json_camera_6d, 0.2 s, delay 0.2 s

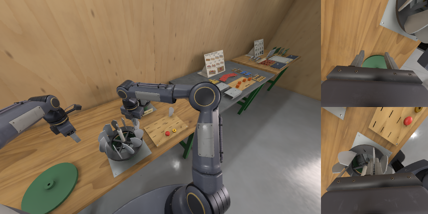R -144 92 615, 0 75 67, 94 23 -26, 2. L -455 156 570, 1 75 66, 78 41 -48, 60. Base. Camera 672, 0 -75 -66
{"right": {"position": [-0.144, 0.092, 0.615], "rotation": [0.343, -0.626, 0.700, 0.939, 0.225, -0.258], "gripper": 0.002}, "left": {"position": [-0.455, 0.156, 0.570], "rotation": [0.631, -0.520, 0.576, 0.776, 0.414, -0.476], "gripper": 0.060}, "base": [0.000, 0.000, 0.000]}

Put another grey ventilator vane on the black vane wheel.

{"right": {"position": [-0.144, 0.099, 0.623], "rotation": [0.332, -0.636, 0.696, 0.943, 0.220, -0.249], "gripper": 0.000}, "left": {"position": [-0.455, 0.156, 0.570], "rotation": [0.631, -0.519, 0.577, 0.776, 0.414, -0.475], "gripper": 0.060}, "base": [0.000, 0.000, 0.000]}
